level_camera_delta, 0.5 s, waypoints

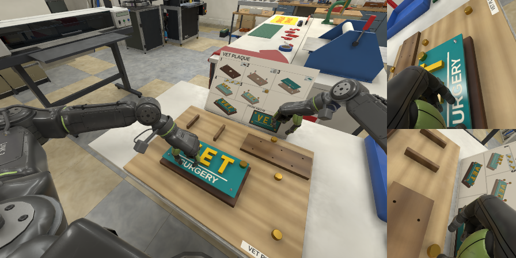R 342 430 443, 0 100 0, -72 -1 70, 22, tips 15 21 124, 15 72 125, 6 43 74, -10 41 66, -22 39 59. L -21 459 304, 1 100 1, -97 1 22, 19, tips 15 -23 124, 15 -70 126, 6 -43 74, -10 -40 66, -21 -39 59. Base. Camera 530, 0 70 71, 100 0 0

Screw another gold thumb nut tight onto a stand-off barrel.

R506534505500498499499t500500500i500500500m500501500r500500500l500500500 L496514500499500502485t501495499i500504499m500500500r500500500l500500500 B500500500
